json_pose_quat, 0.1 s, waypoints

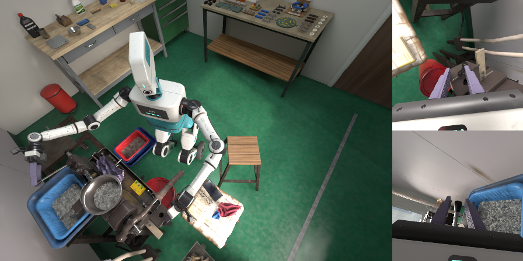R 738 -403 307, 79 56 -23, 3 -43 -90, 40. L 659 280 53, 38 -35 -85, 78 -38 51, 40. Base. Camera 673 532 1175, -47 -22 -85, -32 95 -7
{"right": {"position": [0.738, -0.403, 0.307], "rotation": [0.487, -0.753, 0.224, -0.382], "gripper": 0.040}, "left": {"position": [0.659, 0.280, 0.053], "rotation": [0.260, 0.826, 0.495, 0.076], "gripper": 0.040}, "base": [0.000, 0.000, 0.000]}

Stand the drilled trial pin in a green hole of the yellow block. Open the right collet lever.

{"right": {"rotation": [0.487, -0.753, 0.224, -0.381]}, "left": {"position": [0.660, 0.280, 0.054], "rotation": [0.261, 0.828, 0.491, 0.076]}}
